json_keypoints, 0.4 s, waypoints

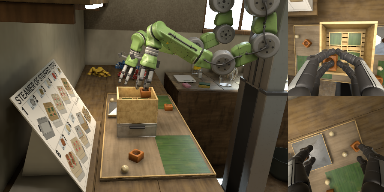R 574 -279 944, 28 -9 -95, -30 -96 0, 118, tips 18 -67 146, 18 67 147, -18 67 147, -18 -67 146. L 521 99 1015, 25 11 -96, 1 -99 -11, 0, tips 19 5 147, 18 -8 146, -18 -10 147, -18 9 147. Base. Camera 643 1201 1369, -11 -93 -34, -99 11 4
{"right": {"points": [539.9, -268.8, 1058.1, 594.4, -213.2, 943.7, 553.7, -345.1, 943.5], "thumb": [18.4, -67.2, 146.5], "index": [18.4, 66.8, 146.8], "middle": [-18.4, 66.6, 146.7], "ring": [-18.4, -67.0, 146.4]}, "left": {"points": [491.1, 86.5, 1130.4, 521.1, 89.5, 1013.8, 521.0, 109.4, 1016.0], "thumb": [18.5, 5.1, 146.5], "index": [18.4, -8.0, 146.1], "middle": [-18.4, -10.1, 147.0], "ring": [-18.4, 8.8, 146.7]}, "base": [0.0, 0.0, 0.000]}

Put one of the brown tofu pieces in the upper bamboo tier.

{"right": {"points": [540.1, -268.7, 1058.1, 594.7, -213.1, 943.6, 553.9, -345.1, 943.5], "thumb": [18.4, -66.6, 146.1], "index": [18.4, 67.1, 146.7], "middle": [-18.4, 66.7, 146.4], "ring": [-18.4, -67.3, 146.3]}, "left": {"points": [487.3, 79.2, 1089.7, 516.9, 81.0, 973.0, 516.9, 100.9, 975.0], "thumb": [18.5, 2.3, 145.3], "index": [18.4, -4.2, 145.2], "middle": [-18.4, -5.7, 145.2], "ring": [-18.4, 4.0, 144.9]}}
